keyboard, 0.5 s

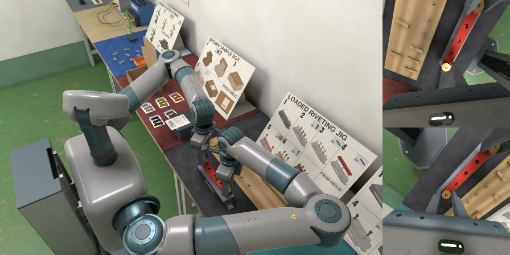R 97 899 633, 0 100 0, 46 0 89, 34. L 16 897 784, 0 100 0, -46 0 -89, 34. Base. Camera 1804, -3 68 74, 100 4 0

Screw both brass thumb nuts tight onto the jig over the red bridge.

R> x34 L> x34
